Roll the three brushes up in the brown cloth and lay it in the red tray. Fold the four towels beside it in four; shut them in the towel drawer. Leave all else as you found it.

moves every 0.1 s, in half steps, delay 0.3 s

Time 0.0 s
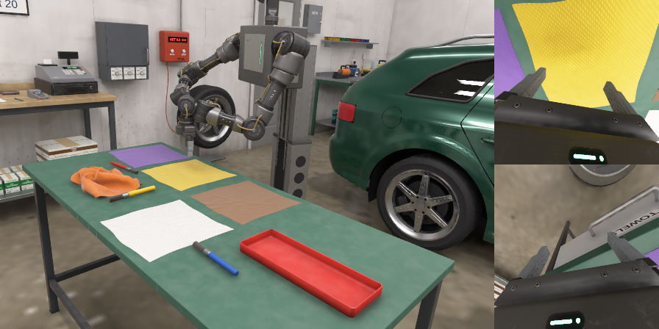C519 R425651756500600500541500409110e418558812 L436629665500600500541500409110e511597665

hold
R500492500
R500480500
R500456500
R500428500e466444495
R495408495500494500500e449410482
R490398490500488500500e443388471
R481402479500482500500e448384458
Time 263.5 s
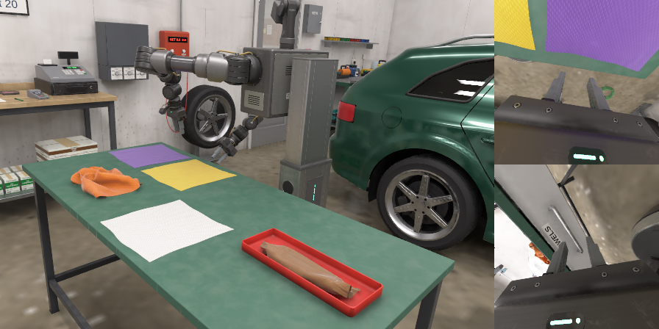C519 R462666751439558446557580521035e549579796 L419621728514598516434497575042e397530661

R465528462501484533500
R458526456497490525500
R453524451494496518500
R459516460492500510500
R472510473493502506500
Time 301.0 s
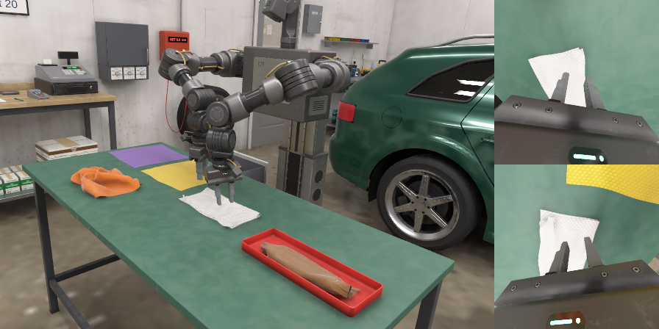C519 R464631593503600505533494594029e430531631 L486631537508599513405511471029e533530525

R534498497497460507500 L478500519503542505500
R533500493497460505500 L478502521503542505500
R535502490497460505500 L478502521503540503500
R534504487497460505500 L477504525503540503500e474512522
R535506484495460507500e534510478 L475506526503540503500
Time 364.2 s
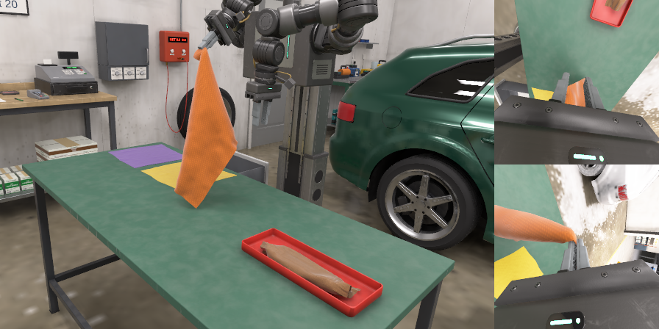C519 R461514579446567449451425454003e466427645 L511566544494600506428500431028e567478515

hold
hold
hold
hold
hold
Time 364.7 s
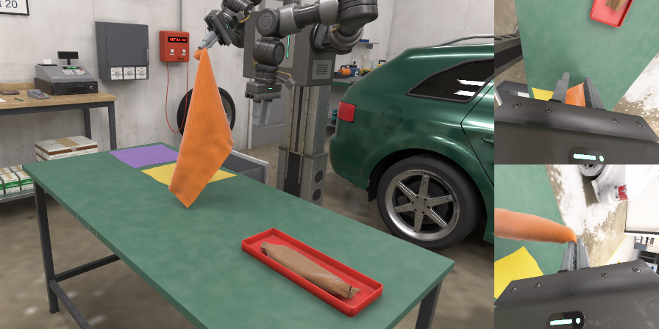C519 R461514579446567449451426454003e466427645 L511566544494600506428500431028e567478515

hold
hold
hold
hold
hold
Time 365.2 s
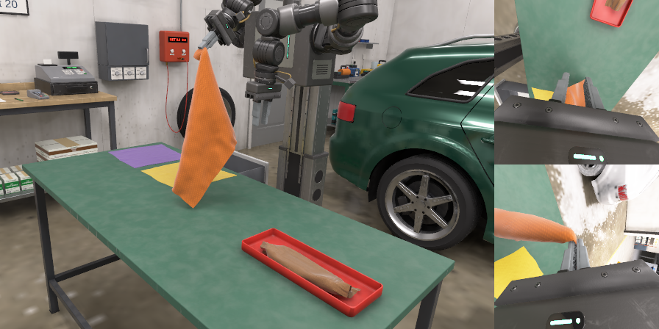C519 R461514579446567449451425454003e466427645 L511566544494600506428500431028e567478515

hold
hold
hold
hold
hold
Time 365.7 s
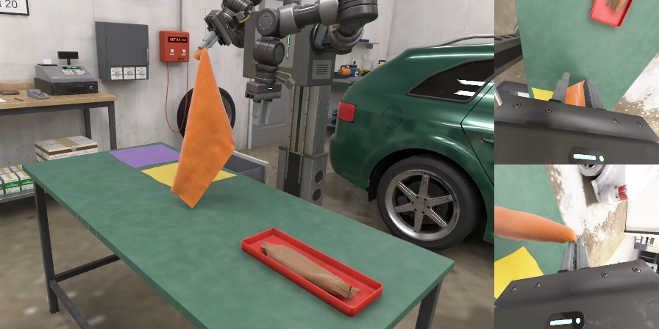C519 R461514579446567449451425454003e466427645 L511566544494600506428500431028e567478515

hold
hold
hold
hold
hold
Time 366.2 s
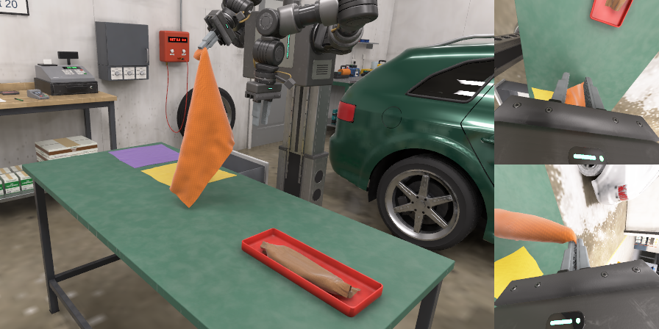C519 R461514579446567449451425454003e466427645 L511566544494600506428500431028e567478515

hold
hold
hold
hold
hold
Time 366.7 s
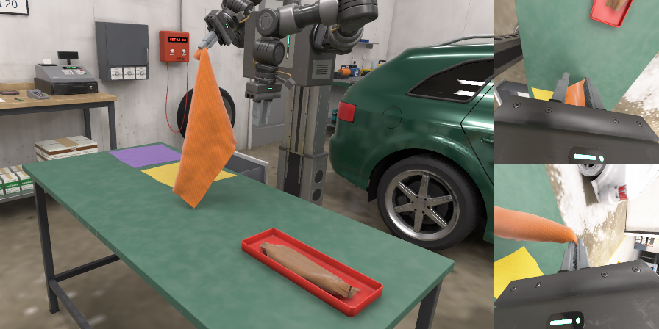C519 R461514579446567449451425454003e466427645 L511566544494600506428500431028e567478515

hold
hold
hold
hold
hold
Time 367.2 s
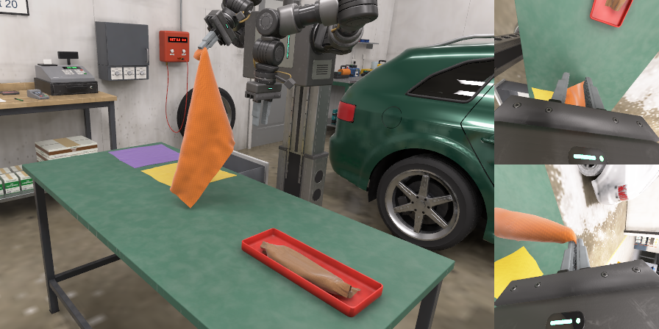C519 R461514579446567449451425454003e466427645 L511566544494600506428500431028e567478515

hold
hold
hold
hold
hold
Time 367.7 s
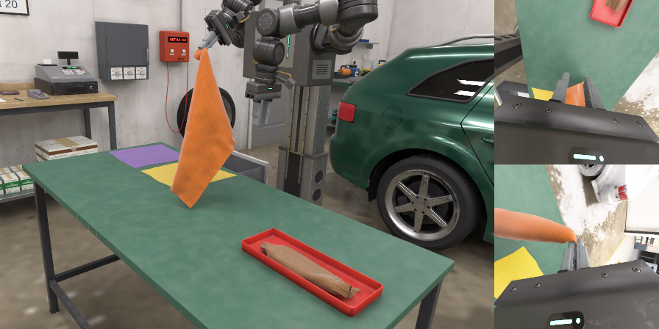C519 R461514579446567449451425454003e466427645 L511566544494600506428500431028e567478515

hold
hold
hold
hold
hold
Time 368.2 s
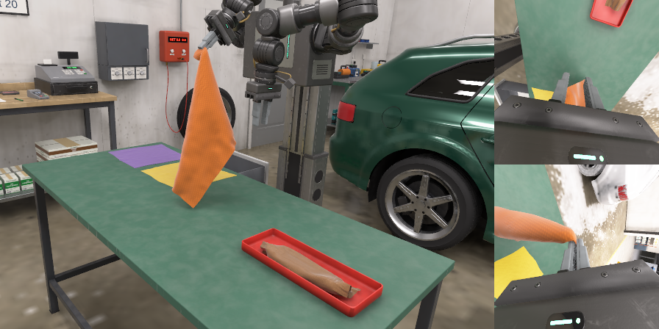C519 R461514579446567449451425454003e466427645 L511566544494600506428500431028e567478515

hold
hold
hold
hold
hold
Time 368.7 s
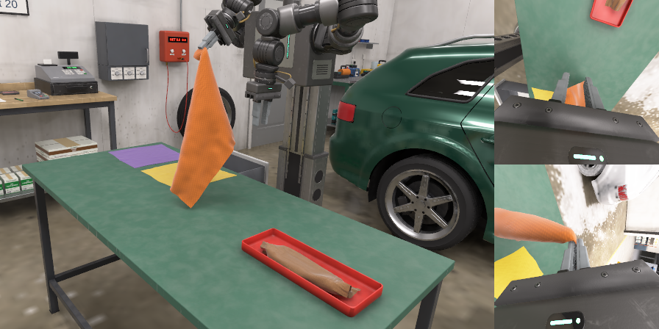C519 R461514579446567449451425454003e466427645 L511566544494600506428500431028e567478515

hold
hold
hold
hold
hold
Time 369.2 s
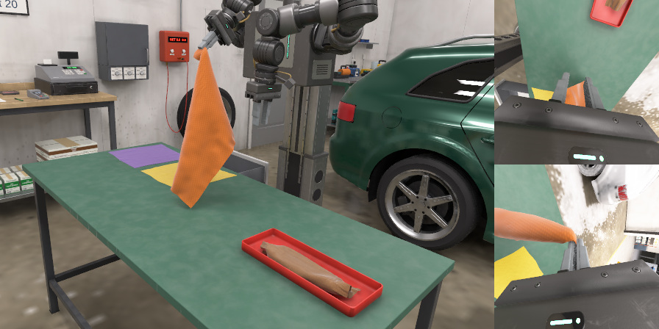C519 R461514579446567449451425454003e466427645 L511566544494600506428500431028e567478515

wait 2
L500500498496504501500
R498498500498502498500 L497502497495508503504
R494498499495506497500 L494504493487518505500
R491498498494508493500 L494506489483524506505
R489500496492512491500 L491506488479528507500
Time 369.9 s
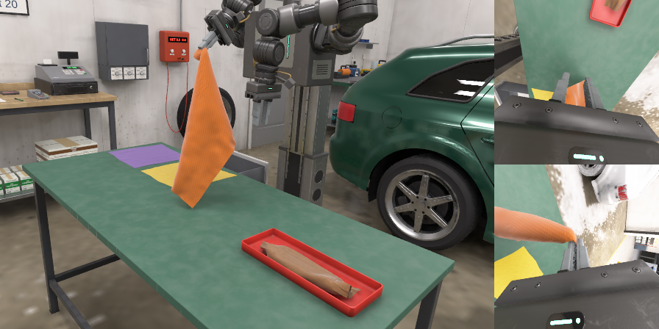C519 R461514579446567449451425454003e466427645 L511566544494600505426499432028e567478515

R485500495489514488500 L491506488477530509500
R482498494485516489500 L491506488477532509500
R482498494485518487500 L491506488477530509503
R482498494485518487500 L489506488477530509500
R482498494484518485500 L490506490477530509500
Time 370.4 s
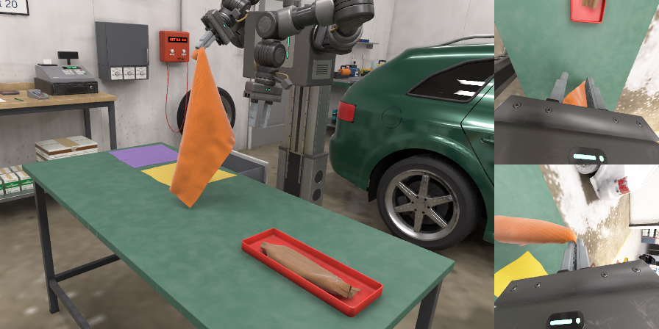C519 R458514578446567449443426464003e464428645 L509568541487599492414485451033e565478515

R480498494485518487500 L490506490477530507500
R480498494485518487500 L490506490477530507504
R480500494485518487500 L490506490477530509500e494506501
R482500494484518485500 L492504490477530509500e502510498
R484498493484518485500 L490504492477530509500e500514498
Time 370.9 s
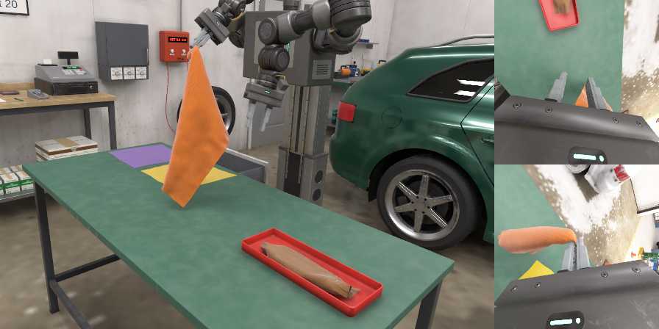C519 R454513576446567449430430483003e460429646 L507569538477595478407472478040e563480515

R482496494485518487500 L490506492477530509503
R482498494487518486500 L490506492477530509500
R482498494487518486500 L490504492477530509500
R482500494484518485500 L490504494477530509500
R482498494485518487500 L490506494477530509500
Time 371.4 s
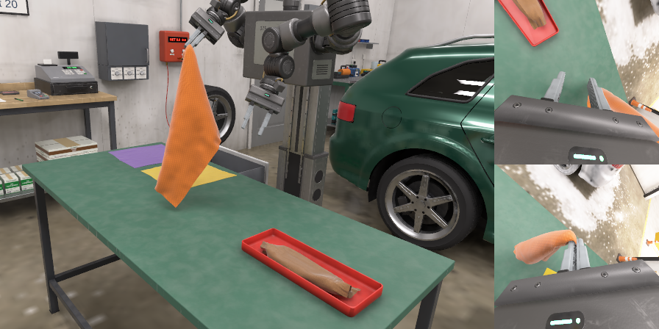C519 R450513575446567449422438503003e455431646 L504571536463587468407464508043e563483515

R482498494485518487500 L491506496477530509500
R482498494485518487500 L491506496477530509503
R482500494484518485500 L491506498477530509500
R482498494485518487500 L491506498479530509500
R482498494485518487500 L490506500479530509500
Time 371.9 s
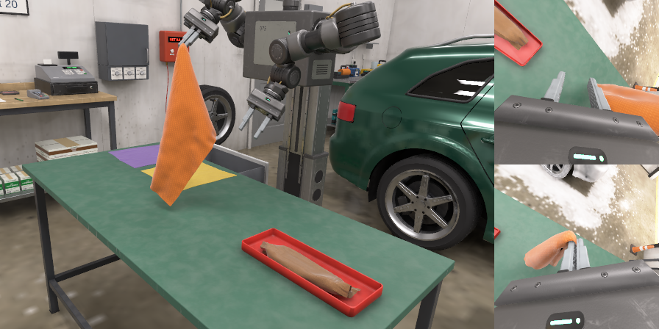C519 R445513573446567449417449522003e451433647 L502572534449578464416462537043e569491513

R482498494485518487500 L490504500477532509500
R482498494484518485500e491504504 L490504500477532509500
R482498494487518486500 L489502498477532509500
R480498494487518486500 L490502500478532511500
R481498496485518487500 L490502500478530511500
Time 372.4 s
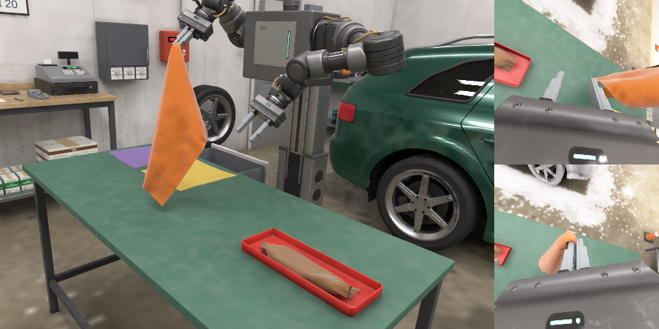C519 R441513571446567449416463540003e447435648 L499574534435568465431466564046e589508513

R480498494484520485500 L488502501476530511500
R482498494484518485500 L486502503476532511503
R482500494485518487500 L489504504476532511500
R482500494485518487500 L490504502478532511500
R482498494487518486500 L491504506477530509500
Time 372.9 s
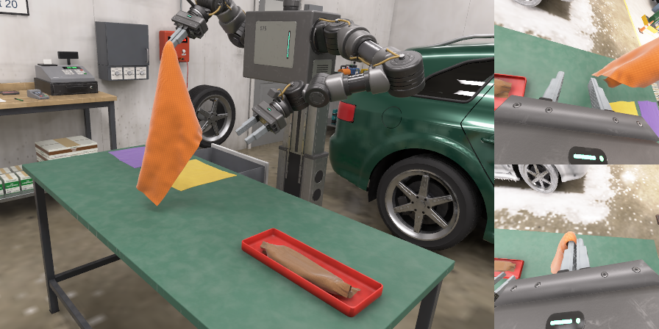C519 R436512570446567449421479557003e445437649 L497575534423556471451476584046e607521519

R485498495487516488500 L491506506477530509500
R487498497490512490500 L490506508477530509500
R489500498490510492500 L491508506479530509500
R491498498 L493504506483524508500
R496500499497504497500 L497504505489514504500
